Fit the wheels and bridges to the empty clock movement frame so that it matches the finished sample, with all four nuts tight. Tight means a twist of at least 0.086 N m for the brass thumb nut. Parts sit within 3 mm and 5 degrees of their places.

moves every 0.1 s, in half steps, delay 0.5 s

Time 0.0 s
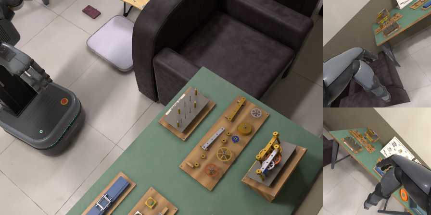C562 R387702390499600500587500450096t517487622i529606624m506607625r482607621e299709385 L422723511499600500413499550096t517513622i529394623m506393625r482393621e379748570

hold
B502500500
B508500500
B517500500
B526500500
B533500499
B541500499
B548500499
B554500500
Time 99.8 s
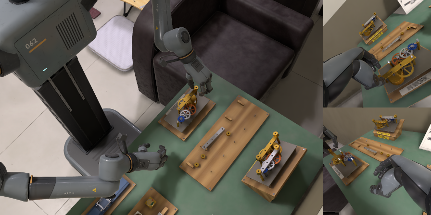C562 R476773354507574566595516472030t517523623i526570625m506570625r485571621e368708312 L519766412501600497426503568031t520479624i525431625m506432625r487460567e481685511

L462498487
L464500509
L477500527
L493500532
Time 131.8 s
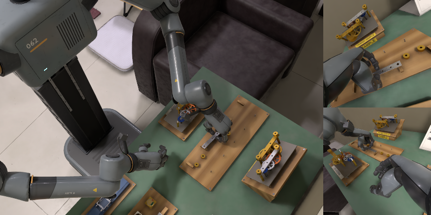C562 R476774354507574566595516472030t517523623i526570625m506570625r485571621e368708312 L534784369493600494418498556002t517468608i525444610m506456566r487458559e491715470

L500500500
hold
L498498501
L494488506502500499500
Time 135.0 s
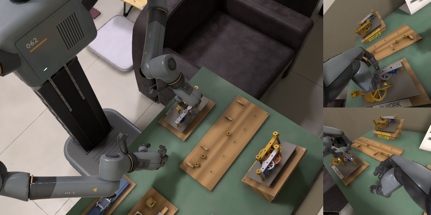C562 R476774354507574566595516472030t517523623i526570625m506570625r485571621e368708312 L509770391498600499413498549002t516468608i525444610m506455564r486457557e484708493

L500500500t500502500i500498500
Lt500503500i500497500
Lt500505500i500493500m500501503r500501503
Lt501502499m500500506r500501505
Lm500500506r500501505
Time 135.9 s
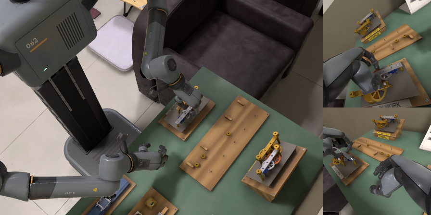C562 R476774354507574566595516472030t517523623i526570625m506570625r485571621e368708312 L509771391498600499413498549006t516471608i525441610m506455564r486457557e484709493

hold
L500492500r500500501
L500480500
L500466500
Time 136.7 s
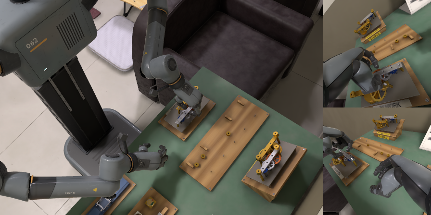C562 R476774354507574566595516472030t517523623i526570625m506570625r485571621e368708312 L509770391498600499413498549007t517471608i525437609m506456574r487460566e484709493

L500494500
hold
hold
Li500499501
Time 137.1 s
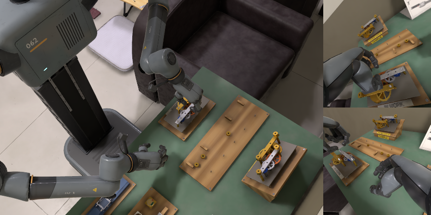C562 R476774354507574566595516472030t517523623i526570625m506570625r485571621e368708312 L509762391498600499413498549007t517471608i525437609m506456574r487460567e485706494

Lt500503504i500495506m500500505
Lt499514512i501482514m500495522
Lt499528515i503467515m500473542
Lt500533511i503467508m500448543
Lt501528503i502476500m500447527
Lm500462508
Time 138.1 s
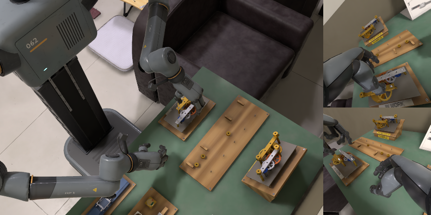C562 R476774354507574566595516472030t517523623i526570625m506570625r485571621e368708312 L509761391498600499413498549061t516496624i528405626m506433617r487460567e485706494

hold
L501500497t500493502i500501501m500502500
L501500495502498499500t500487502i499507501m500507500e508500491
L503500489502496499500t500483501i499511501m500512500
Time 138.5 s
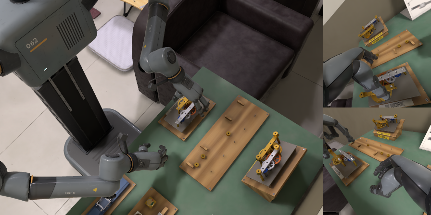C562 R476774354507574566595516472030t517523623i526570625m506570625r485571621e368708312 L509761391498600499413498549096t517512622i529394623m506394625r487460567e485706494

L505498485500494500500i499514501m500512500
L504498479500494500500t500491500i499512500m500512500
L506498475500492500500t500489500i499511500m500512500
L507498468500490500500t500486500i499511500m500512500
L508496463499488498500t500486500i499512500m500512500
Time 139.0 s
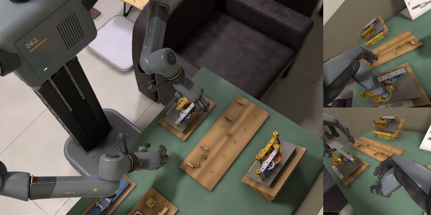C562 R476774354507574566595516472030t517523623i526570625m506570625r485571621e368708312 L509761390498600500412498548089t517504624i529399624m506398625r487460567e486706493

L509496460499488498500t500490500i499512500m500512500
L511498459501486497500t500492500i499512500m500512500
L512502456501486497500t500499500i500501500m500505500
L511504455499484498500t500492498i500505499m500504499r500500499
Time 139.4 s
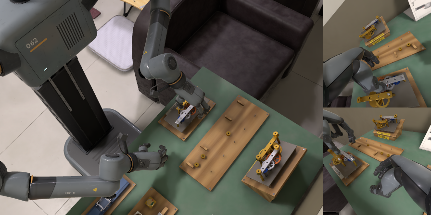C562 R476774354507574566595516472030t517523623i526570625m506570625r485571621e368708312 L511761385498600500410498543059t517489624i527415625m506413625r487460567e487709488

L510510457499484498500t500499500i500504500m500502500r500501500
L510512457499484498500t500499500i500503500m500503500r500501500
L511516459499484498500t501488497i500506499m500508498r500500499
L510520462499486498500t500499500i500502500m500502500r500499500e502508448
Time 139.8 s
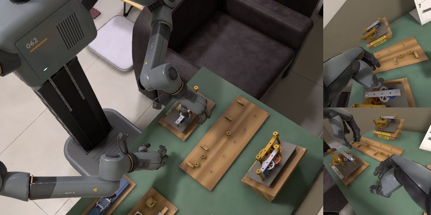C562 R476774354507574566595516472030t517523623i526570625m506570625r485571621e368708312 L513760376499600500406500534031t517476624i526429625m506428625r487460567e488715477

L509526464502486499500t500495499i500504499m500503499r500499500
L508528465500486500500t501487496i499509498m500507498r500500498
L506528466499486498500t500503501i500499500m500500501r500500501
L507530468499486498500r500500501
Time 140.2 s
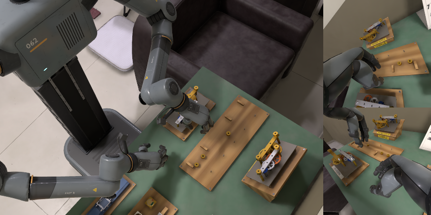C562 R476774354507574566595516472030t517523623i526570625m506570625r485571621e368708312 L515763367500600500403501523026t517474623i525432625m506431625r487460567e488719465

L506530471499486498500
L507526473499488498500
L506524478499490498500m500499500
L505520481499490498500
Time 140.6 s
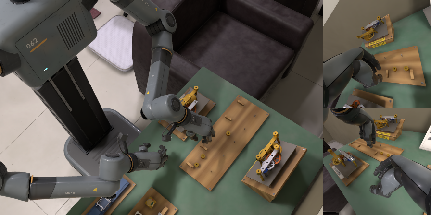C562 R476774354507574566595516472030t517523623i526570625m506570625r485571621e368708312 L517768359501600500401501512007t518462621i525440623m506438623r487460565e487721454

L504516486501492497500
L503512489502494499500
L502508492
L501504495
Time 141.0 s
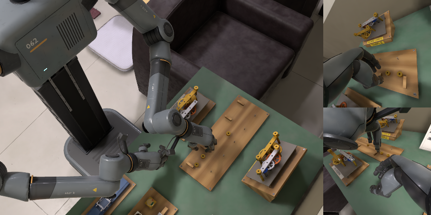C562 R476774354507574566595516472030t517523623i526570625m506570625r485571621e368708312 L519775353502600500400502502021t517472623i525434624m506435625r487459567e485723444

hold
hold
hold
L501508502
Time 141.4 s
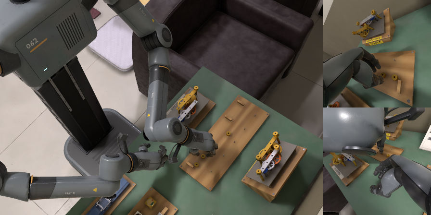C562 R476774354507574566595516472030t517523623i526570625m506570625r485571621e368708312 L520778350503600501400503497022t517472624i525434624m506434625r487459567e483723439

L501516502
L500522500
L500524500
L500520500
L500514500497498499500
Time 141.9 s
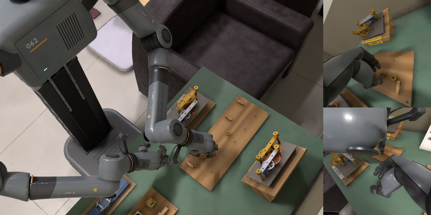C562 R476774354507574566595516472030t517523623i526570625m506570625r485571621e368708312 L520779349503600501400503497022t517472624i525434624m506434625r487459567e483723438

hold
L501506502500500500500
L501506502t501501500
Lt500496500i500504500m500505500
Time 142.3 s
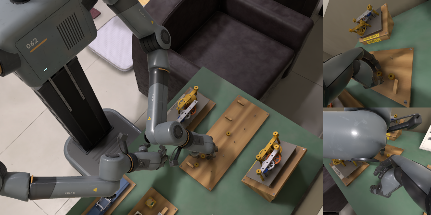C562 R476774354507574566595516472030t517523623i526570625m506570625r485571621e368708312 L520783350502600501400502497022t517472624i525434624m506434625r487459567e482723437

hold
Lm500505500
Lt501496500i500504500m500504500
Lt501496499i500501500m500502499
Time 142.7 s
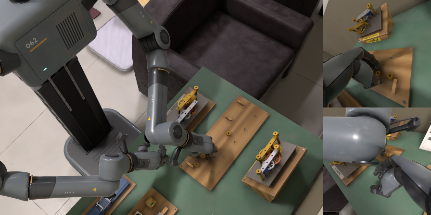C562 R476773354507574566595516472030t517523623i526570625m506570625r485571621e368708312 L520784349503600500400503496021t516472623i525434624m506434625r487459567e482723437

Lt502484495i499507498m500507497r500500498
Lt504473490i499512496m500512494r500500497
Lt504472489i499513495m500514494
L504504502i499514495m500514494r500500497
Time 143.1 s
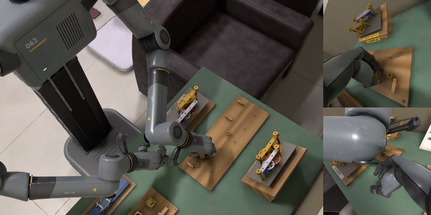C562 R476773354507574566595516472030t517523623i526570625m506570625r485571621e368708312 L519784349502600500400502496015t516470624i525438624m506439625r487459567e482723437

Lt503475490m500512494r500500497
L503504501t502479491i499511496m500508496r500500497
Lt502483494i499509497m500506497r500500497
Lt501487495i499507497m500504498r500500497
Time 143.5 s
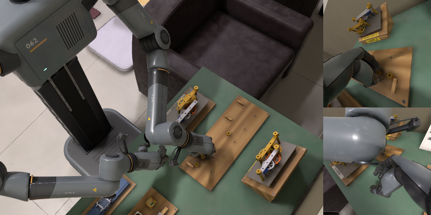C562 R476774354507574566595516472030t517523623i526570625m506570625r485571621e368708312 L520784349502600500400502496007t517465622i525440624m506442624r487459565e482723437

L502502503t501490497i500506498m500503499
L501496502t501492498i500505499m500503499r500499497
L503492501t501491497i499507497m500504498
L503486501t501492498i499507498m500503498e510494501
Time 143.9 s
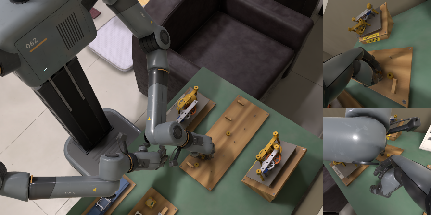C562 R476773354507574566595516472030t517523623i526570625m506570625r485571621e368708312 L520784349502600500400502496006t517464623i525440624m506444623r487459561e482723437

L501480502t500495499i500505499m500502499r500499499
L498474501t500493498i500505499
L498472501t501492497m500503499
L500474500t501492498r500499500
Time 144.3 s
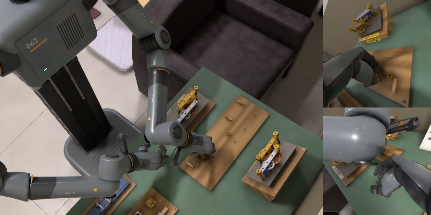C562 R476774354507574566595516472030t517523623i526570625m506570625r485571621e368708312 L520784350502600500400502496008t517465623i525439625m506443624r487459558e482723437

L500480500t501494498m500502499
hold
hold
hold
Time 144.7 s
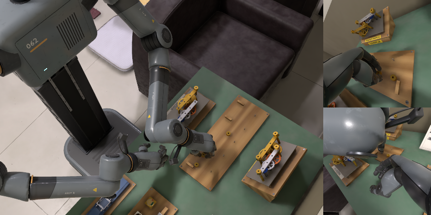C562 R476774354507574566595516472030t517523623i526570625m506570625r485571621e368708312 L520779350503600500400503496008t516466623i525440625m506442624r486458556e483723438

L495492507t501492498m500503499
L490482519
L484468540i500505498
L476454554
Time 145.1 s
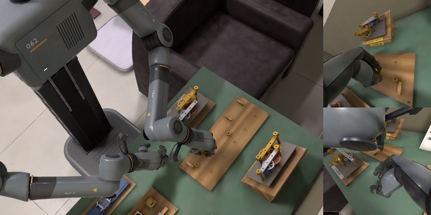C562 R476774354507574566595516472030t517523623i526570625m506570625r485571621e368708312 L520776350503600500400503496008t516466623i525440625m506442624r486457556e484722438

L469452567e501502562
L466456573t501490497i500506498m500504498e500502567
L464466577t502488496i499507497m500505497e493502571
L463478579t502487495i499508497e487502573
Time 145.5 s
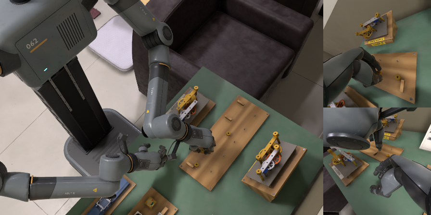C562 R476774354507574566595516472030t517523623i526570625m506570625r485571621e368708312 L519773353503600500400503496008t516466623i525440625m506442624r486457556e484723441

L462488582t502486496m500505498e483498577
L461496583t502484495i499510497m500506498e479494579
L463500579t502482493i499511496m500507497
L468504572t502483494
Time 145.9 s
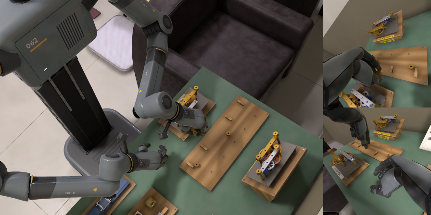C562 R476774354507574566595516472030t517523623i526570625m506570625r485571621e368708312 L512763367503600500400503496008t516466623i525440624m506443624r486457556e484724454

L477512548t502485495i499510496m500506497
L488520523t502487496
L497514506t502488496i499508497m500505498
Lt502488496
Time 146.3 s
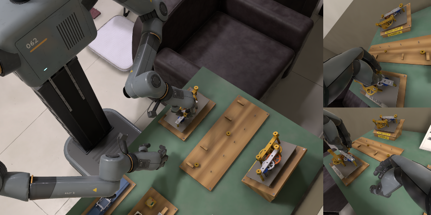C562 R476773354507574566595516472030t517523623i526570625m506570625r485571621e368708312 L504761384503600500400503497007t516465623i525440624m506443624r486457556e480723471

Lt502488496m500504498
L498500501t502489496
hold
hold
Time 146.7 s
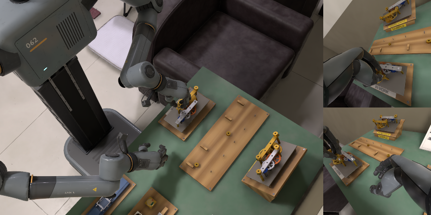C562 R476773354507574566595516472030t517523623i526570625m506570625r485571621e368708312 L500763393503600500400503496007t516465623i525440624m506443624r486457556e476721482

L500502500t502485495i499509497m500506498
L500506500503500501500t502483494m500506497
L500508500i499510496
L499506498
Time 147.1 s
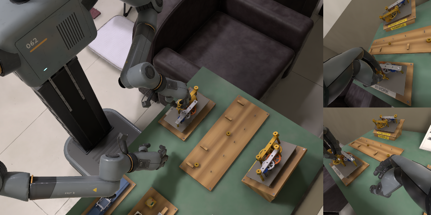C562 R476774354507574566595516472030t517523623i526570625m506570625r485571621e368708312 L500763393503600500400503496007t516465623i525440624m506443624r486457556e476721482

L497508499t502484495
L498508501i499510497
hold
L500502500
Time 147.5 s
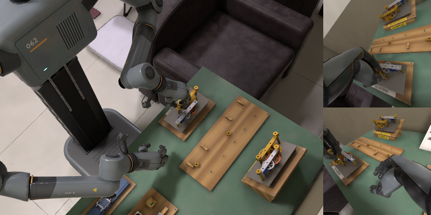C562 R476774354507574566595516472030t517523623i526570625m506570625r485571621e368708312 L500764393503600501400503496007t516465623i525440624m506443624r486457556e476722482

Lt502486495i499510497m500505498
Lt502487495i499508497
L500500500500508500500t502491497i500505498m500503499
L502500499498544501500t501497499i500502499m500501499e528458544
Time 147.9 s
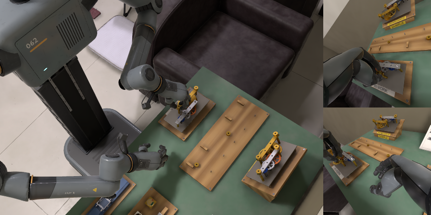C562 R476774354507574566595516472030t517523623i526570625m506570625r485571621e368708312 L499766393502600502400502496007t516465623i525440624m506443623r486457556e476722482

L503500501498582501500t500499500i500501500m500501500
L501500502497600499500t501500501i500498501m500499501r500503510e555390582
L502500499498598501500t501497499i500499500m500500501r500501505
L508500493498562501500t500498500i500501500m500500499r500500501
L513498486498524501500t499500499i500501499m500500499r500499495
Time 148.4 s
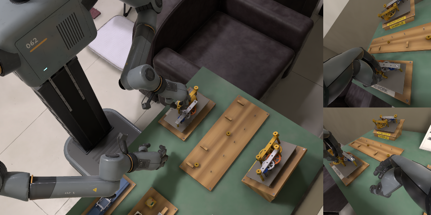C562 R476774354507574566595516472030t517523623i526570625m506570625r485571621e368708312 L499766393503600501400503498007t516465623i525440624m506443624r486457556e476721482

L512498488t499499499i500499499m500499499r500499495
L513498495t500495499i500500499m500499500
L520498502t500494499i500499500
L530496503t500496499i500496501m500496501
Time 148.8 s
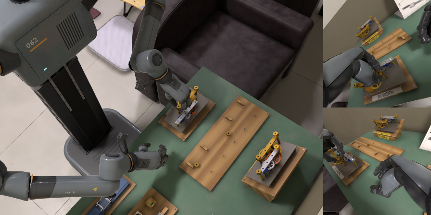C562 R476773354507574566595516472030t517523623i526570625m506570625r485571621e368708312 L499766394502600499420502560011t517467624i525439625m506442625r487459563e486701497

L537498497t501498498i501493501m500491501r500501503
L538500485m500491501r500502506
L523500468r500503507
L502500460t502500499i500498500r500501506
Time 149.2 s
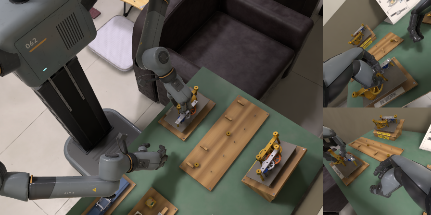C562 R476773354507574566595516472030t517523623i526570625m506570625r485571621e368708312 L500766392501600498427502568018t516474624i525439623m506442623r486457557e488698498

L477502469t501501501r500500504
L463502489t500501501
L466500513e492500507
L477498527r500500501
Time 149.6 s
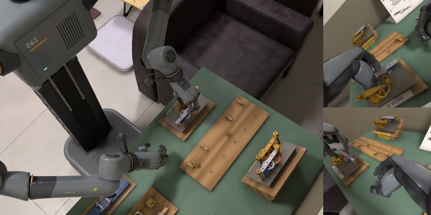C562 R476774354507575566595516472030t517523623i526570625m506570625r485571621e368708312 L507766392501600498427503568024t516474623i525433624m506434624r487458559e490697497

R501500502 L493500532t499502500
L507498528t497505501
L519500524
L529500518t495501500
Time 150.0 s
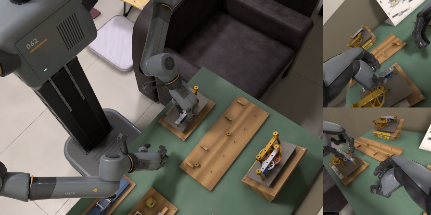C562 R476774354507574566595516472030t517523623i526570625m506570625r485571621e367708312 L504766385501600498427503568026t517475623i525431624m506432625r487460566e490702492

L535500505t495498499
L536502491t497495499
L521502469
L503502457t502498500
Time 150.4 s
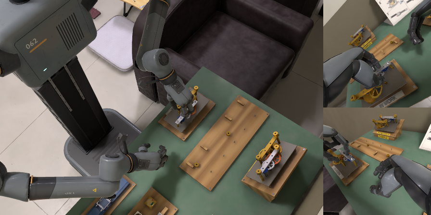C562 R476774354507574566595516472030t517523623i526570625m506570625r485571621e368708312 L501765390501600497427503568027t520475624i525431624m506432625r487460567e489699497

L479500468
L462500490
L465500511
L477500527e493486520
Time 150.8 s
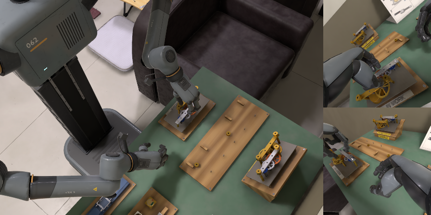C562 R476774354507574566595516472030t517523623i526570625m506570625r485571621e368708312 L507766392501600498427503568029t515477624i525431624m506432625r487460567e490696497

L493500532
L507498528
L519498524t497503500
L529500518t496500500
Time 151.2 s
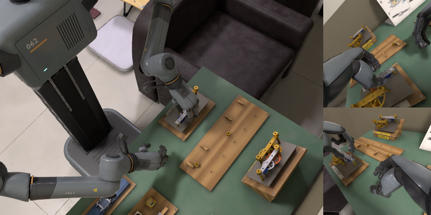C562 R476774354507574566595516472030t517523623i526570625m506570625r485571621e368708312 L504766385501600498427503568027t516475623i525431624m506432625r487460567e490702492

L535500505t496497499
L538500489t497495499
L521502469t499495499
L503502457t501498500
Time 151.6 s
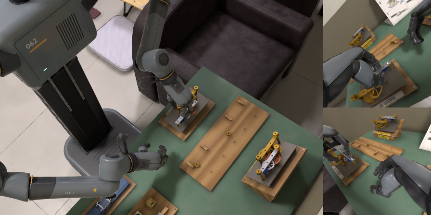C562 R476774354507574566595516472030t517523623i526570625m506570625r485571621e368708312 L501766390501600497427503568028t520476624i525431624m506432625r487460567e489699497

L479500468
L462500487
L465500511t501500500
L477500527e493486520
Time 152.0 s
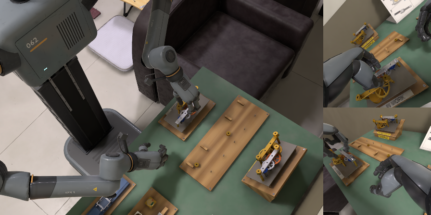C562 R476774354507574566595516472030t517523623i526570625m506570625r485571621e368708312 L507766392501600498427503568029t515477623i525431624m506432625r487460567e490696497

L493500532
L504498527t498504501
L520498526t496505501
L528500521t495503500
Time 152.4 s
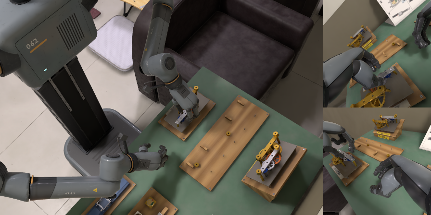C562 R476774354507574566595516472030t517523623i526570625m506570625r485571621e368708312 L504766385502600498427503568026t516474623i525431624m506432625r487460567e490702492

L535500505t495498499
L538502489t497495499
L523502468t499495499
L501502458t501497500
